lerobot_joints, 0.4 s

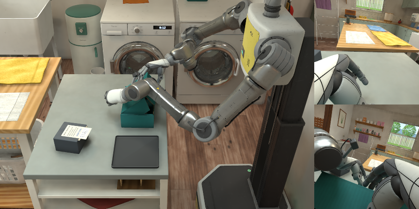R joints 39 42 -67 129 -6 -72 98, 572 -34 159, 33 40 -85, 93 -2 35, 50, tips 13 18 134, 25 83 135, 6 86 136, -11 94 131. L joints 35 13 -30 89 26 -57 62, 735 -13 92, 5 -67 -74, -100 -7 0, 27, tips 14 -20 134, 16 -81 135, 7 -47 80, -11 -43 72. Torso joints 826. Base. Camera 565 1401 1084, -2 -81 -59, -100 2 0
{"right_j1.pos": 38.6, "right_j2.pos": 41.9, "right_j3.pos": -66.6, "right_j4.pos": 128.7, "right_j5.pos": -6.4, "right_j6.pos": -71.6, "right_j7.pos": 97.5, "right_grip.pos": 48, "right_thumb_x.pos": 13.2, "right_thumb_y.pos": 18.0, "right_thumb_z.pos": 134.0, "right_index_x.pos": 24.5, "right_index_y.pos": 83.5, "right_index_z.pos": 135.4, "right_middle_x.pos": 6.3, "right_middle_y.pos": 85.5, "right_middle_z.pos": 135.6, "right_ring_x.pos": -11.3, "right_ring_y.pos": 93.7, "right_ring_z.pos": 131.3, "left_j1.pos": 35.1, "left_j2.pos": 12.7, "left_j3.pos": -30.1, "left_j4.pos": 89.1, "left_j5.pos": 25.9, "left_j6.pos": -56.6, "left_j7.pos": 61.5, "left_grip.pos": 26, "left_thumb_x.pos": 13.6, "left_thumb_y.pos": -20.4, "left_thumb_z.pos": 134.1, "left_index_x.pos": 16.4, "left_index_y.pos": -80.9, "left_index_z.pos": 135.3, "left_middle_x.pos": 7.0, "left_middle_y.pos": -46.9, "left_middle_z.pos": 80.4, "left_ring_x.pos": -10.6, "left_ring_y.pos": -43.4, "left_ring_z.pos": 71.7, "t1.pos": 825.8, "forward.pos": 0.0, "left.pos": 0.0, "turn_left.pos": 0.0}

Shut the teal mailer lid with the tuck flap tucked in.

{"right_j1.pos": 30.9, "right_j2.pos": 39.1, "right_j3.pos": -69.2, "right_j4.pos": 120.5, "right_j5.pos": -34.7, "right_j6.pos": -63.8, "right_j7.pos": 101.2, "right_grip.pos": 41, "right_thumb_x.pos": 13.1, "right_thumb_y.pos": 23.3, "right_thumb_z.pos": 133.0, "right_index_x.pos": 24.5, "right_index_y.pos": 80.8, "right_index_z.pos": 135.2, "right_middle_x.pos": 6.5, "right_middle_y.pos": 82.9, "right_middle_z.pos": 134.6, "right_ring_x.pos": -11.3, "right_ring_y.pos": 92.1, "right_ring_z.pos": 131.3, "left_j1.pos": 35.1, "left_j2.pos": 12.7, "left_j3.pos": -30.1, "left_j4.pos": 88.8, "left_j5.pos": 25.9, "left_j6.pos": -56.4, "left_j7.pos": 61.4, "left_grip.pos": 26, "left_thumb_x.pos": 13.3, "left_thumb_y.pos": -20.7, "left_thumb_z.pos": 134.1, "left_index_x.pos": 16.3, "left_index_y.pos": -80.9, "left_index_z.pos": 135.3, "left_middle_x.pos": 6.9, "left_middle_y.pos": -47.7, "left_middle_z.pos": 80.0, "left_ring_x.pos": -10.6, "left_ring_y.pos": -42.7, "left_ring_z.pos": 71.1, "t1.pos": 827.0, "forward.pos": 0.0, "left.pos": 0.0, "turn_left.pos": 0.0}
